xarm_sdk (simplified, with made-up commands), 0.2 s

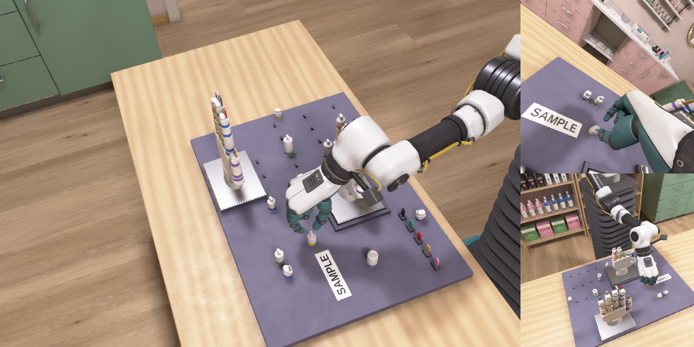R 650 -181 915, 2 0 -100, 96 -27 2, 7, tips 15 31 124, 16 62 125, 6 44 74, -10 40 66, -22 39 60. Base. Camera 952 329 1783, -25 -60 -76, -87 48 -9
arm.set_servo_cartesian([650.3, -181.5, 915.3, 178.7, -0.6, 74.2])
arm.set_gripper_position(61)
arm.move_thumb(15.3, 31.1, 124.1)
arm.move_index(15.6, 62.1, 124.9)
arm.move_middle(6.2, 43.8, 73.9)
arm.move_ring(-9.9, 40.1, 65.8)
arm.move_little(-21.6, 39.2, 59.8)
base.move(0.0, 0.0, 0.0)

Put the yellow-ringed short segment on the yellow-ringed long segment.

arm.set_servo_cartesian([649.4, -181.8, 911.4, 178.9, -0.1, 75.2])
arm.move_thumb(15.1, 31.2, 124.1)
arm.move_index(16.0, 61.6, 125.0)
arm.move_middle(6.0, 43.7, 73.9)
arm.move_ring(-10.0, 40.4, 65.6)
arm.move_little(-21.2, 39.3, 59.1)
base.move(0.1, 0.0, 0.0)
